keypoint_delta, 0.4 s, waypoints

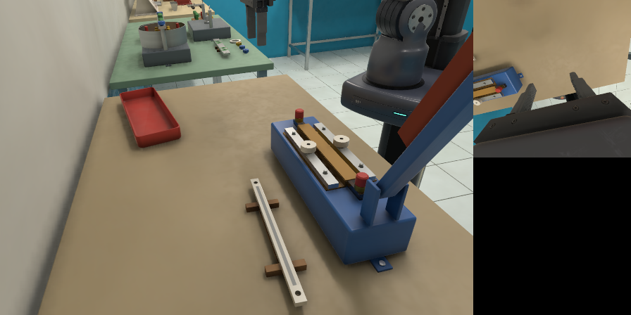R 38 182 828, 0 100 1, -24 -1 97, 71. Base. Camera 399, -3 54 84, 100 5 0

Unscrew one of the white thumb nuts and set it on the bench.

R523513401454500527546501472 B500500500
